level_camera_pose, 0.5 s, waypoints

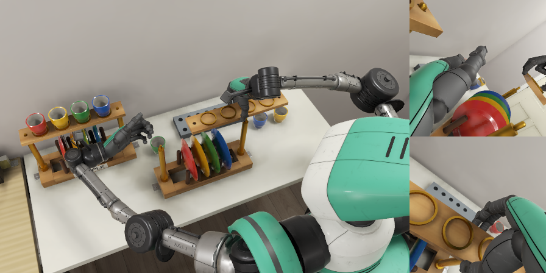R 109 845 743, 1 100 0, -39 0 92, 51, tips 15 12 124, 24 78 126, 7 78 125, -10 42 56, -22 42 51. L -146 931 691, 98 -1 -18, -18 0 -98, 0, tips 64 -95 80, 23 -80 105, 5 -84 111, -13 -78 106, -32 -69 91. Base. Camera 1946, 1 80 60, 100 -2 0
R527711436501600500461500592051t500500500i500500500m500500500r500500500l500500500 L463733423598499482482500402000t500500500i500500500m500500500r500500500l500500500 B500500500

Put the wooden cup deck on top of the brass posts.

R506713425500600500461500592036t501518497i500490499m499490498 Lr500501500
